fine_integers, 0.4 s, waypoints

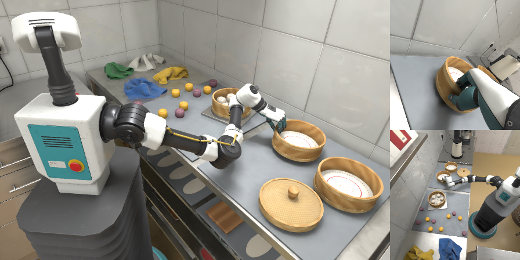R 356 -724 81, 0 -25 -97, -23 -94 24, 0, tips 18 38 124, 21 55 126, 4 50 123, -12 48 121, -28 50 109. Base. Camera -638 -423 759, 81 6 -58, 8 -100 1
35633,-72361,8090,28729,-3292,351,0,1759,3773,12356,2148,5522,12638,369,4968,12268,-1216,4768,12080,-2759,5036,10890,0,0,0

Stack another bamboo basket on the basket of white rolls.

35626,-72251,14306,28693,-3280,319,0,1859,7272,10556,1872,2966,11408,432,4530,12011,-1137,4428,11916,-2677,4888,10870,-10,9,0
